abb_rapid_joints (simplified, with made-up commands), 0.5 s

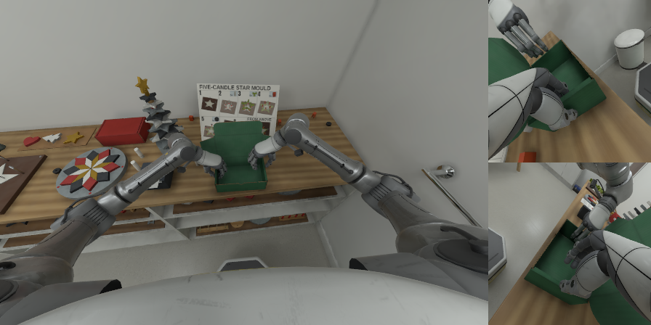R joints 32 39 -36 114 73 -77 -33, 537 -115 107, 0 0 -100, 0 100 0, 34, tips 15 28 134, 25 78 136, 7 77 135, -11 76 131. L joints 31 35 -43 105 70 -70 -39, 544 92 38, 1 0 -100, 2 100 0, 3, tips 17 -43 132, 26 -62 135, 7 -63 134, -11 -63 130. Torso joints 842. Base. Head -4 53. Camera 130 -6 692, 59 -4 -81, -8 -100 0
T_ROB_R: MoveAbsJ [31.7,38.8,-36.5,114.0,73.1,-77.5,-33.2], v10, fine, tool0;
T_ROB_R: g_MoveTo 33.8;
T_ROB_R: Set_thumb [14.8,27.5,134.3];
T_ROB_R: Set_index [25.4,78.2,135.6];
T_ROB_R: Set_middle [6.8,77.0,135.0];
T_ROB_R: Set_ring [-11.1,76.0,130.8];
T_ROB_L: MoveAbsJ [31.2,35.0,-42.9,105.2,69.9,-70.4,-39.1], v10, fine, tool0;
T_ROB_L: g_MoveTo 3.3;
T_ROB_L: Set_thumb [17.5,-43.1,132.4];
T_ROB_L: Set_index [26.1,-62.5,134.5];
T_ROB_L: Set_middle [6.8,-62.8,134.0];
T_ROB_L: Set_ring [-11.3,-63.2,130.4];
Set_torso [842.1];
Set_base [0.0,0.0,0.0];
Set_head [-4.3,53.4];

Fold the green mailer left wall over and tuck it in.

T_ROB_R: MoveAbsJ [25.4,33.0,-39.5,127.3,50.2,-79.4,-4.5], v150, fine, tool0;
T_ROB_R: g_MoveTo 72.5;
T_ROB_R: Set_thumb [11.4,8.3,134.2];
T_ROB_R: Set_index [24.9,98.0,135.5];
T_ROB_R: Set_middle [6.8,96.7,135.3];
T_ROB_R: Set_ring [-11.1,95.8,130.9];
T_ROB_L: MoveAbsJ [31.2,34.9,-43.0,105.0,69.9,-70.3,-39.3], v10, fine, tool0;
T_ROB_L: g_MoveTo 0.0;
T_ROB_L: Set_thumb [18.5,-74.1,116.4];
T_ROB_L: Set_index [22.1,-45.5,127.5];
T_ROB_L: Set_middle [5.8,-54.9,130.8];
T_ROB_L: Set_ring [-11.3,-60.9,129.7];
Set_head [-4.2,53.3];
